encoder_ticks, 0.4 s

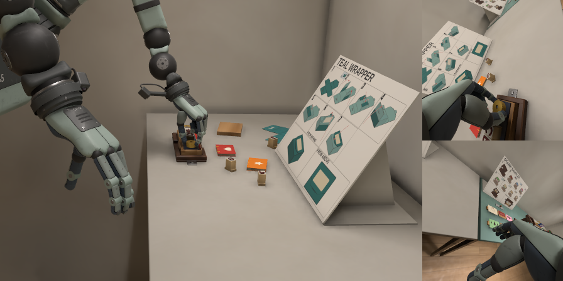R joints 149 65 40 115 69 10 -28, 483 -380 175, 0 0 -100, 94 -34 0, 81, tips 13 -10 103, 18 89 104, 3 90 105, -11 90 102. L joints 139 16 -11 124 -18 18 -39, 467 245 46, 0 0 -100, -95 30 0, 12, tips 14 -22 104, 13 -55 105, 5 -37 59, -8 -35 53. Torso joints 673. Base. Camera 738 -972 461, -17 93 -31, 98 19 4
3747,2783,2504,3353,2833,2165,1734,81,13,-10,103,18,89,104,3,90,105,-11,90,102,3626,2228,1920,3464,1838,2251,1609,12,14,-22,104,13,-55,105,5,-37,59,-8,-35,53,673,0,0,2048

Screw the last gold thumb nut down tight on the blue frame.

3747,2783,2504,3353,2833,2165,1734,81,13,-10,103,18,89,104,3,90,105,-11,90,102,3626,2228,1920,3464,1838,2251,1609,0,11,-35,101,16,-40,101,5,-38,58,-8,-35,53,673,0,0,2048
